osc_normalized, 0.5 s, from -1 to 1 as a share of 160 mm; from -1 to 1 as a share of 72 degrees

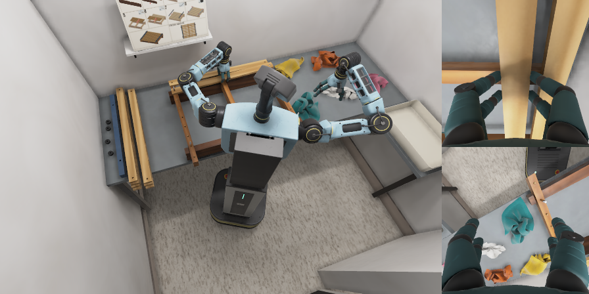R 361 -350 316, 0 0 -100, 0 100 0, 112, tips 19 -66 131, 19 66 131, -19 66 131, -19 -66 131. L 554 242 134, 1 -1 -100, 88 47 0, 38, tips 19 28 130, 19 -27 131, -19 -27 130, -19 27 130. Base. Camera -550 83 1245, 47 7 -88, 17 -98 2

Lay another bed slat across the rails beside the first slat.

[0.004, 0.000, -0.001, 0.000, 0.000, 0.000, -1.00, 0.000, 0.000, 0.000, 0.000, 0.000, 0.000, 0.000, 0.000, 0.000, 0.000, 0.000, 0.000, -0.001, 0.000, -0.029, 0.000, 0.000, 0.000, 0.08, 0.000, 0.154, 0.032, 0.000, -0.229, 0.071, 0.000, -0.224, 0.071, 0.000, 0.218, 0.062, 0.000, 0.000, 0.000]
